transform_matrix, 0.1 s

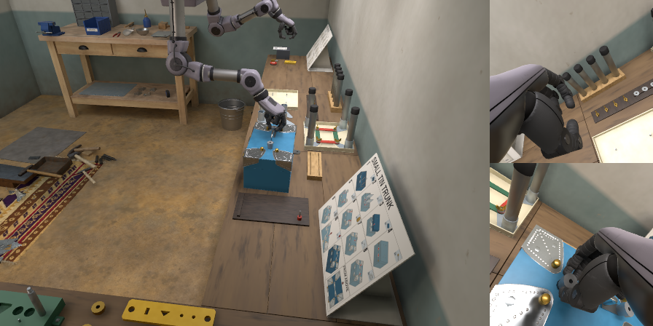R 444 -372 973, -1 0 -100, 98 -20 -1, 17, tips 15 29 124, 22 60 125, 5 61 125, -12 42 56, -27 39 52. L 461 359 1163, 5 0 -100, -100 -8 -5, 7, tips 15 -31 108, 22 -62 109, 5 -43 74, -11 -40 66, -27 -38 59. Base. Camera 491 -1648 1623, -11 83 -55, 99 14 0
right matrix: 0.199 0.980 -0.009 0.444 0.980 -0.199 -0.004 -0.372 -0.006 -0.008 -1.000 0.973; gripper: 0.017; thumb: 0.015 0.029 0.124; index: 0.022 0.060 0.125; middle: 0.005 0.061 0.125; ring: -0.012 0.042 0.056; little: -0.027 0.039 0.052
left matrix: 0.083 -0.995 0.052 0.461 -0.997 -0.083 0.003 0.359 0.001 -0.052 -0.999 1.163; gripper: 0.007; thumb: 0.015 -0.031 0.108; index: 0.022 -0.062 0.109; middle: 0.005 -0.043 0.074; ring: -0.011 -0.040 0.066; little: -0.027 -0.038 0.059
base: 0.000 0.000 0.000

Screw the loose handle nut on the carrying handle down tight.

right matrix: 0.629 0.777 -0.012 0.443 0.777 -0.629 -0.008 -0.372 -0.014 -0.004 -1.000 0.973; gripper: 0.002; thumb: 0.016 0.043 0.119; index: 0.021 0.052 0.122; middle: 0.005 0.052 0.121; ring: -0.012 0.043 0.056; little: -0.027 0.040 0.051
left matrix: 0.083 -0.995 0.051 0.461 -0.997 -0.083 0.003 0.359 0.002 -0.051 -0.999 1.163; index: 0.022 -0.063 0.109; middle: 0.005 -0.044 0.074; ring: -0.011 -0.040 0.065; little: -0.027 -0.038 0.060
